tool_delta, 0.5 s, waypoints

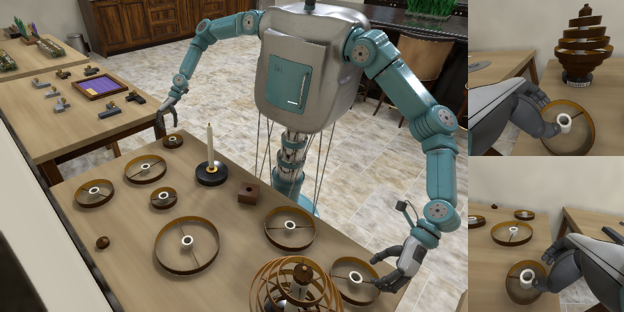R -310 697 1145, 20 87 -46, -92 0 -40, 40, tips 15 19 125, 21 74 125, 4 74 125. L 389 700 400, -55 82 17, 29 0 96, 46, tips 15 -16 125, 21 -77 125, 4 -78 125. Base. Camera 1542, 0 61 79, 100 -1 0

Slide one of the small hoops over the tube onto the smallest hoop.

R500498563500500500499t500500500i499500501m500500500 L500500500500500500501t500500500i500499500m500500500 B500500500
